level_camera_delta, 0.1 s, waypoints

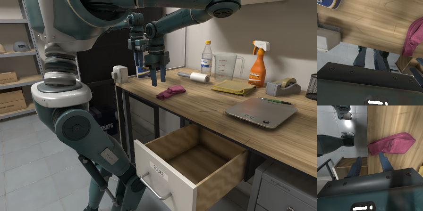R -5 222 812, 4 100 7, 62 -8 78, 50. L -105 179 1000, 1 100 0, 62 0 -78, 24. Base. Camera 1105, -1 38 92, 100 3 0

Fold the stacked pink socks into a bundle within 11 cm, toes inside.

R507545506500502500500 L501501500 B500500500
